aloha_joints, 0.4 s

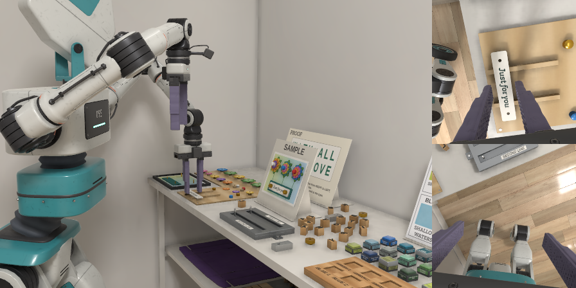R joints 122 6 -83 82 -59 103 -99, 371 31 304, 0 0 -100, 0 -100 0, 128. L joints -29 133 2 120 113 -46 153, 366 362 28, 0 0 -100, 86 50 0, 37. Torso joints 298. Base. Camera 583 -1291 448, -8 99 -15, 100 8 0
[-0.514, 2.315, 0.043, 2.095, 1.973, -0.795, 2.678, 0.29, 2.137, 0.103, -1.456, 1.426, -1.024, 1.799, -1.720, 1.00, 0.298, 0.000, 0.000, 0.000]

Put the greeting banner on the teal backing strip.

[-0.543, 2.319, 0.047, 2.091, 1.958, -0.775, 2.689, 0.17, 2.138, 0.103, -1.456, 1.426, -1.024, 1.799, -1.720, 1.00, 0.298, 0.000, 0.000, 0.000]
